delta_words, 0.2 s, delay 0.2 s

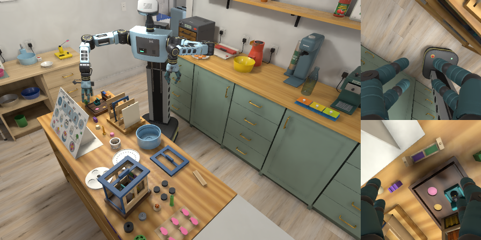R -651 958 1403, -6 97 -23, -16 22 96, 112, tips 18 -66 131, 19 65 131, -19 65 131, -19 -66 131. L -25 796 1408, 1 100 0, -99 1 16, 33, tips 19 25 131, 19 -25 131, -19 -26 131, -19 26 131. Base. Camera 1100, 2 63 77, 100 -4 0

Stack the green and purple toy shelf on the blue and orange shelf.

R left 66 down 39 near 37 tipaway 5 ccw 23 tipleft 23t500500500i500501500m500500500r500501500 L left 17 down 25 near 3 cw 2 tipleft 1 open 1i500500500m500500500r500500500 B500500500
